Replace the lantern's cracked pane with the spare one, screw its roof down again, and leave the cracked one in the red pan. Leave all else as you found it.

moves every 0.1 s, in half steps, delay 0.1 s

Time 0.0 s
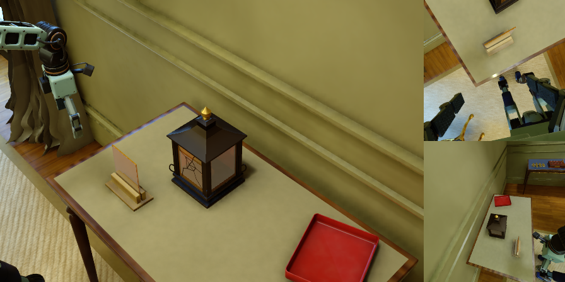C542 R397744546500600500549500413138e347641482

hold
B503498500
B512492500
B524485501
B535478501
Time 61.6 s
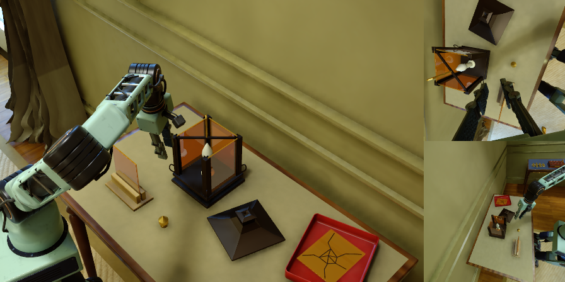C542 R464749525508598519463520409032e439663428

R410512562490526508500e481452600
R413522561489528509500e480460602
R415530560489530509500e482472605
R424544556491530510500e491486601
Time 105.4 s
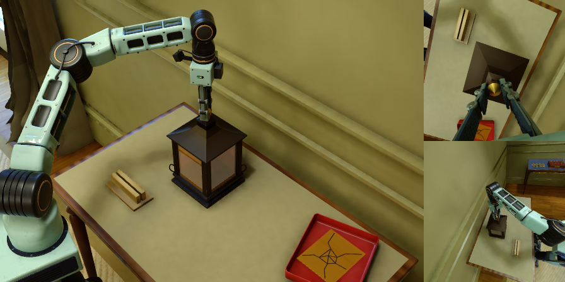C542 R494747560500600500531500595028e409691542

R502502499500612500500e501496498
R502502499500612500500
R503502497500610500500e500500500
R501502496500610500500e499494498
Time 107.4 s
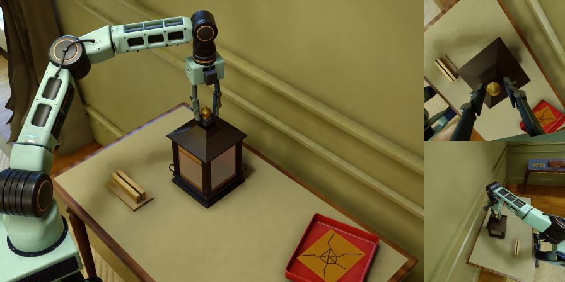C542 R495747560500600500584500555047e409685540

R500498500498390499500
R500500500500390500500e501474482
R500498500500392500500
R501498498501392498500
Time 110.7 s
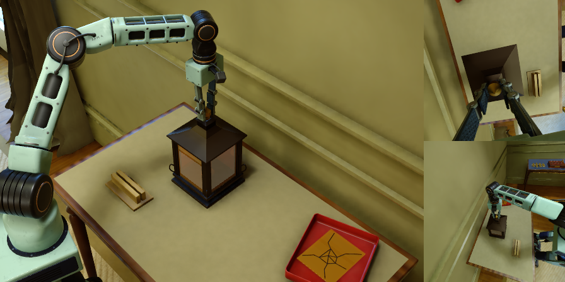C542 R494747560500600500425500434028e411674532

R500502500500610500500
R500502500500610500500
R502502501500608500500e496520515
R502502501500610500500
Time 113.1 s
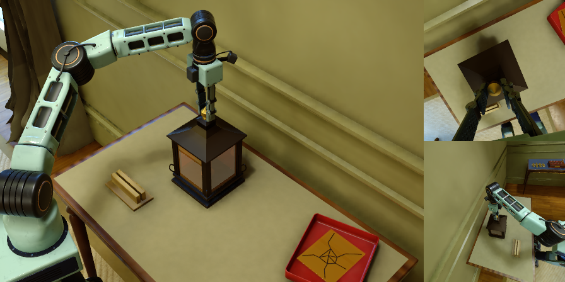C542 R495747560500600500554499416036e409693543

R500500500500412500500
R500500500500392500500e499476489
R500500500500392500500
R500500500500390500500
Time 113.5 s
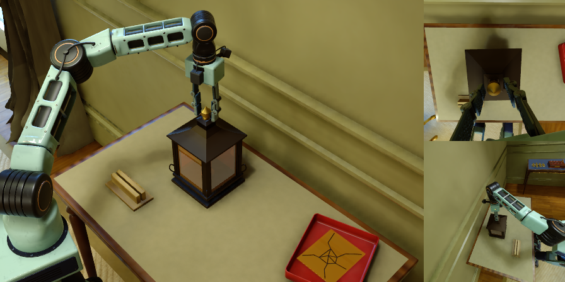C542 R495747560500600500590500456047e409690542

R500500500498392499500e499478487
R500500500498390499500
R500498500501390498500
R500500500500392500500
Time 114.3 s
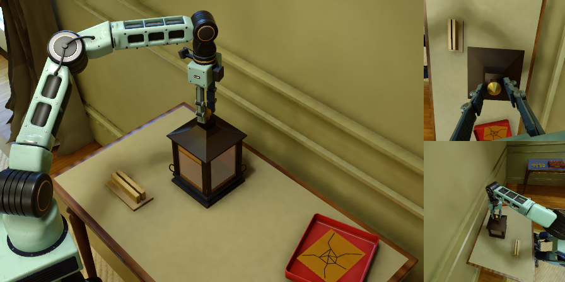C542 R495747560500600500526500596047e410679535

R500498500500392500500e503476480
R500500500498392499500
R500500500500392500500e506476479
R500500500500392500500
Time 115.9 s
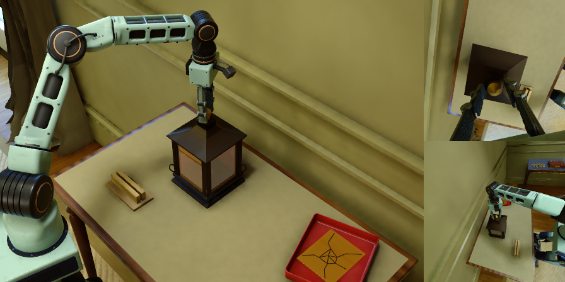C542 R494747560500600500479500402047e413671528

R500502500500472500500
R500500500500492500500
hold
hold
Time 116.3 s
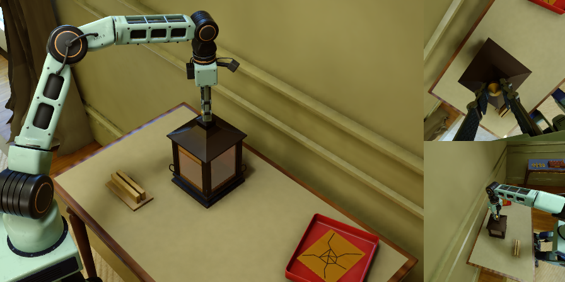C542 R495748560500600500511500401028e413670526

R500500500500548500500
R500500500500594500500
R500500500500608500500e490518520
R500500500500608500500
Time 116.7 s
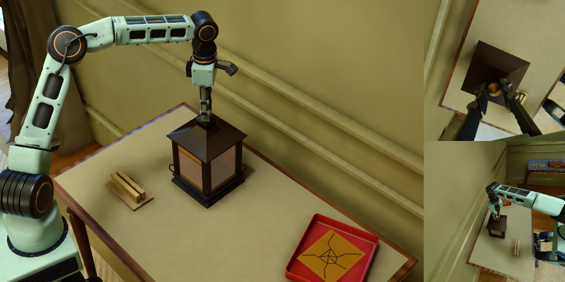C542 R495747560500600500476500403028e412672529

R500500500500610500500
R500500500500610500500e493520519
R500500500500610500500
R500500500500610500500
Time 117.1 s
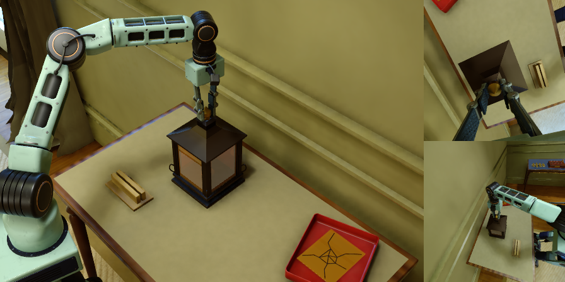C542 R494747560500600500412500452028e410676533

R500500500500612500500
R502500501500610500500e496522513
R502500501500610500500
R502500501500610500500
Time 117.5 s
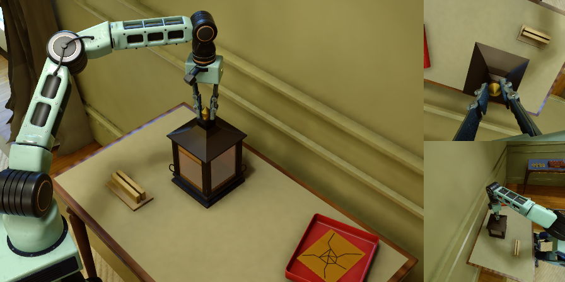C542 R494747560500600500405500533028e409681537

R502500501500610500500
R502500501500610500500
R502500501500610500500e501518511
R502500499500610500500
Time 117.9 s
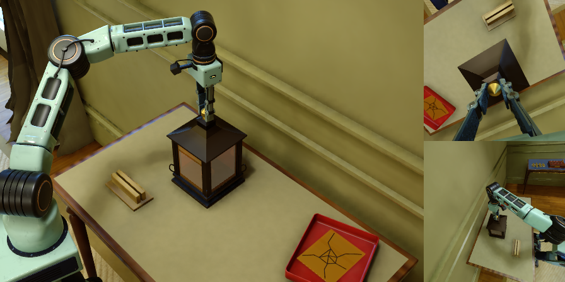C542 R494747560500600500470500595028e409688541

R502500499500610500500
R502500499500612500500
R502500499500610500500
R502500499500612500500e501500498
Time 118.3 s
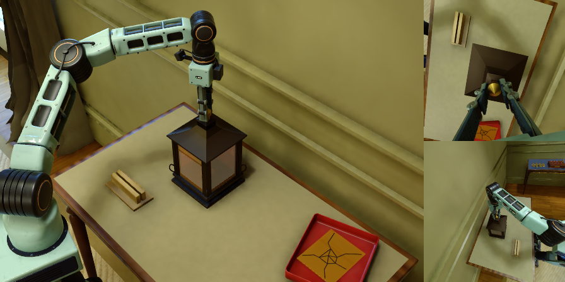C542 R494747560500600500541500591028e409691543

R502500499500612500500
R503500497500612500500e501506502
R503500497500612500500e499494498
R501500496500612500500
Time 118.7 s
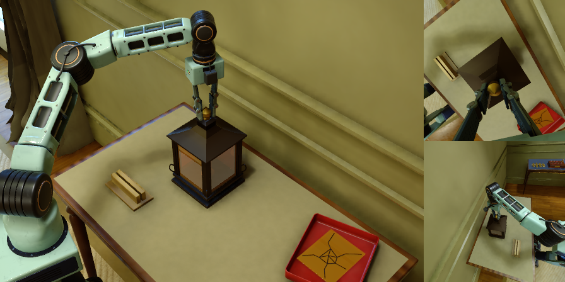C542 R494747560500600500595500531028e409693543

R501500496500610500500e500502500
R501500498500612500500e497496497
R501500498500612500500
R500500500500468500500e502500501
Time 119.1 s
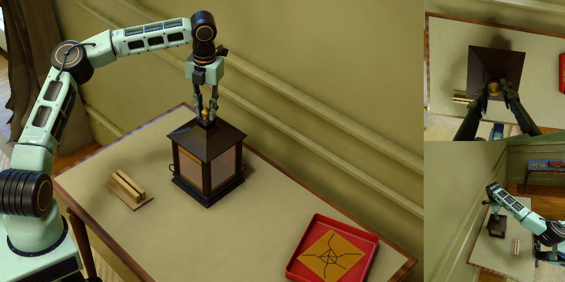C542 R494747560500600499587500450028e409692543

hold
R501500498500450500500
hold
hold
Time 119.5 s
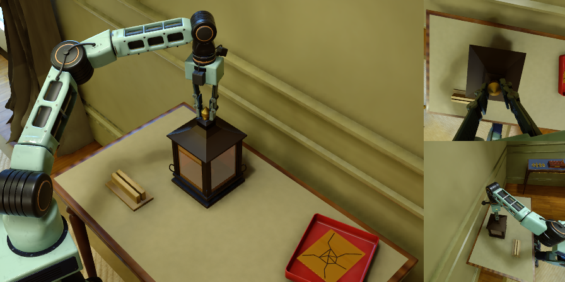C542 R494747560500600500593500462028e409692543

R500500500500498500517
hold
hold
hold
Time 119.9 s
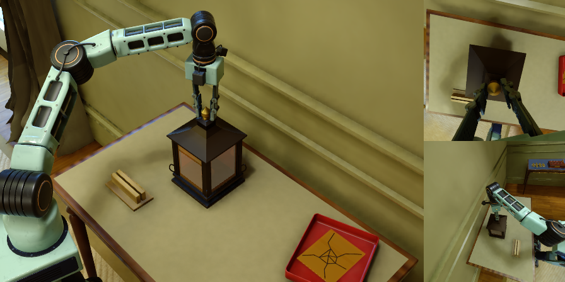C542 R494747560500600500593500463038e409692543

R500496500500498500515
R500488500
R500476500501500498519
R498460499504500495500
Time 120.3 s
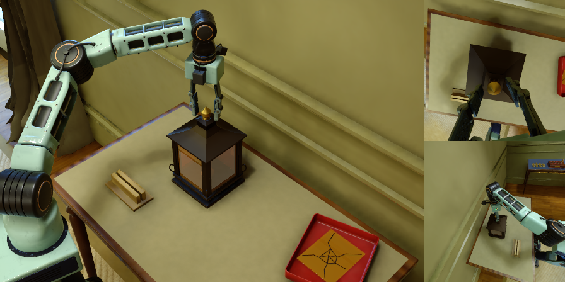C542 R494746560500600500593500464060e409692543

R497450497508500492500
R493448494516500486500
R489454489520500479500
R480458484523500475500
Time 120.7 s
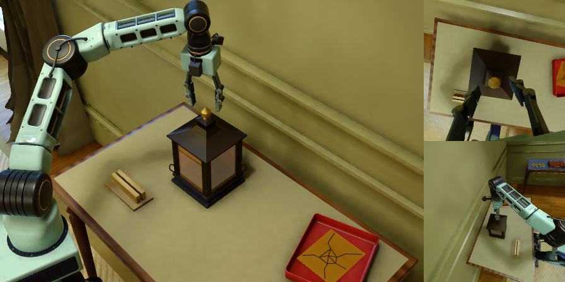C542 R494737559507600507593496463070e404686541

R475464479524500473500
R472470474524500473500
R471474471524500473500
R469478471521502475500
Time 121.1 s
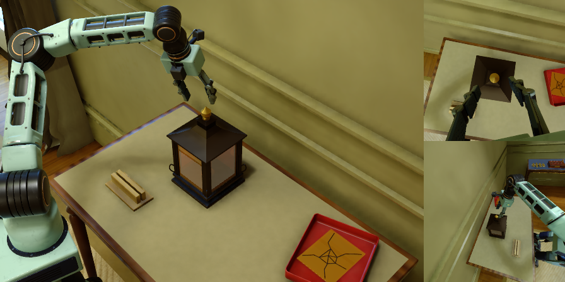C542 R489729555526593525591485462070e384679539

R474484474518502478500
R480490482512500485500
R491496489508500492500
R497500495
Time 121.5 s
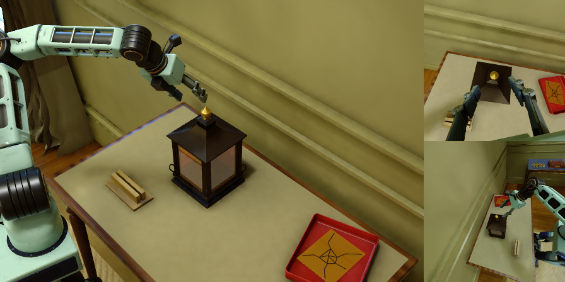C542 R483725549541583538588476458070e368677534

hold
R500500500
hold
hold
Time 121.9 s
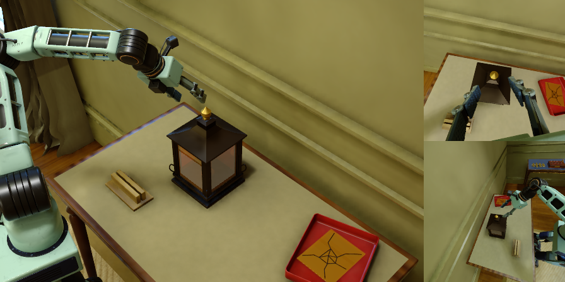C542 R483725549542582540587476458070e367677534

R500500500
hold
hold
hold
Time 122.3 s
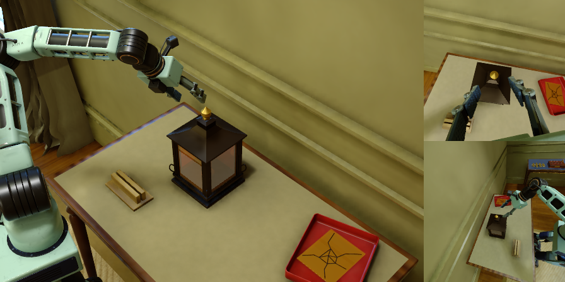C542 R483725549542582539587476458070e367677534

hold
hold
hold
hold
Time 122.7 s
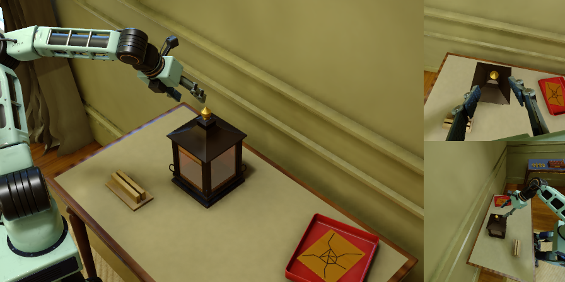C542 R483725549542582539587476458070e367677534

done
